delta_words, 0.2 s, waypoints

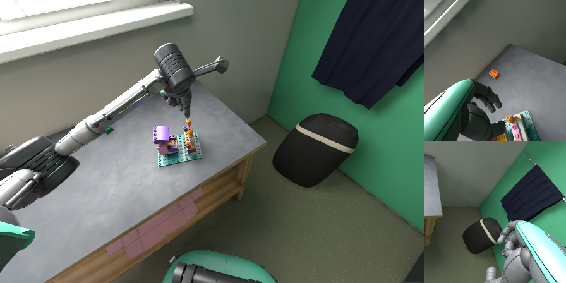R 351 151 136, 0 100 1, 21 -1 98, 28, tips 16 17 107, 16 76 108, 7 43 74, -10 40 66, -22 40 59. L -101 344 394, -1 100 2, 37 2 -93, 21, tips 15 -28 124, 24 -65 125, 6 -65 125, -10 -40 66, -22 -39 60. Base. Head 12 40. Camera 506, -4 79 61, 100 5 0

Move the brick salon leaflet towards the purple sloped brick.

R right 0 open 1t499500500i500500500m500500499r500500500l500500500 L up 1 tipaway 0 close 1t500500500i500500500m500500500r500500499l501500500 B500500500
